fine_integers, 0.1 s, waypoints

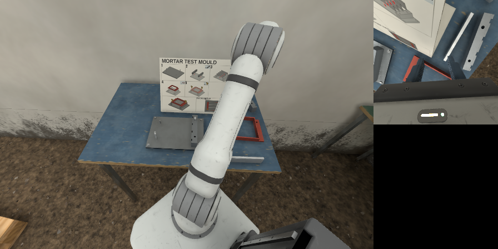R 327 -563 166, 20 8 -98, -21 -97 -13, 49. Base. Head -40 50. Camera -17 101 670, 49 -42 -76, -64 -77 0
32673,-56260,16644,-30035,3359,-2845,4891,0,0,0,-6985,8682

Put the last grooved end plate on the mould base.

32424,-59786,15613,-30217,4421,-2142,4826,1,0,-1,-6956,8680
